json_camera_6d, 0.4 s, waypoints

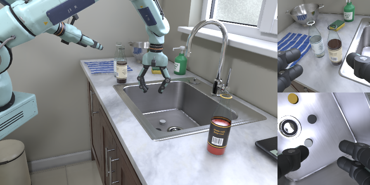R 67 -20 1073, -4 92 38, -98 -12 18, 48, tips 0 -36 177, 15 34 178, -15 34 178. L -217 -224 1052, 52 15 84, 76 37 -53, 74, tips 0 49 177, 15 -48 178, -15 -48 178. Camera 1335, 3 -92 -39
{"right": {"position": [0.067, -0.020, 1.073], "rotation": [-0.215, 0.363, -0.907, -0.976, -0.122, 0.183], "gripper": 0.048, "thumb": [0.000, -0.036, 0.177], "index": [0.015, 0.034, 0.178], "middle": [-0.015, 0.034, 0.178]}, "left": {"position": [-0.217, -0.224, 1.052], "rotation": [0.390, -0.918, -0.080, 0.763, 0.370, -0.530], "gripper": 0.074, "thumb": [0.000, 0.049, 0.177], "index": [0.015, -0.048, 0.178], "middle": [-0.015, -0.048, 0.178]}}

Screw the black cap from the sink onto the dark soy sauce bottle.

{"right": {"position": [0.115, 0.080, 1.122], "rotation": [-0.194, 0.371, -0.908, -0.980, -0.105, 0.167], "gripper": 0.048, "thumb": [0.000, -0.036, 0.176], "index": [0.015, 0.035, 0.178], "middle": [-0.015, 0.035, 0.178]}, "left": {"position": [-0.131, -0.177, 1.106], "rotation": [0.133, -0.973, -0.188, 0.886, 0.202, -0.417], "gripper": 0.075, "thumb": [0.000, 0.049, 0.177], "index": [0.015, -0.048, 0.178], "middle": [-0.015, -0.048, 0.178]}}
